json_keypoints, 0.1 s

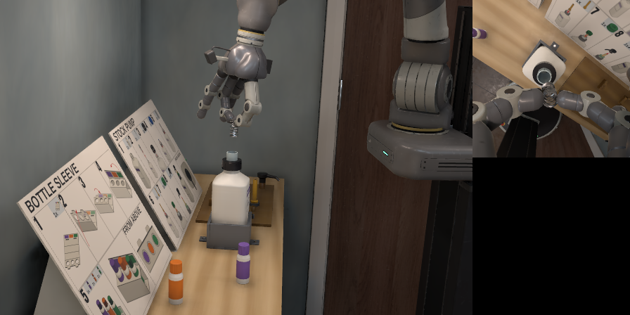R 525 97 281, 17 3 -99, 41 -91 5, 14, tips 0 -20 157, 30 99 175, 0 16 159, -30 96 176. Camera 647 1449 575, -9 -96 -27, -100 9 3
{"arm": {"points": [504.7, 94.3, 399.3, 518.3, 112.7, 280.3, 531.9, 82.1, 281.9], "thumb": [0.0, -20.5, 157.3], "index": [30.3, 98.9, 174.6], "middle": [0.0, 16.4, 159.4], "ring": [-30.3, 95.6, 175.8]}}

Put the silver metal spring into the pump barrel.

{"arm": {"points": [507.7, 101.3, 387.8, 524.3, 113.7, 269.1, 532.3, 95.4, 270.0], "thumb": [0.0, -14.9, 154.3], "index": [30.3, 95.9, 175.7], "middle": [0.0, 7.1, 155.0], "ring": [-30.3, 94.2, 176.5]}}
